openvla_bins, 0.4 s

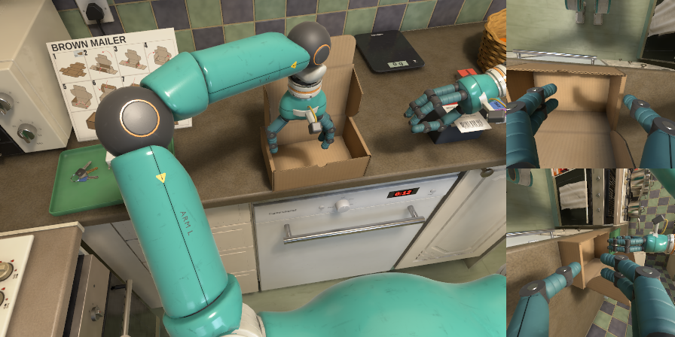R 344 -98 705, -83 44 34, -53 -45 -72, 27, tips 0 -22 145, 12 22 147, -12 22 147. L 99 -54 722, 5 61 79, -99 16 -7, 93, tips 0 56 145, 12 -55 146, -12 -54 147. Base. Camera 1617, -5 -62 -79

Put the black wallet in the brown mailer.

128 128 128 128 128 128 55 128 128 128 128 128 128 128 128 128 64 143 114 127 130 130 188 128 128 128 128 128 128 128 128 128 128 128 128
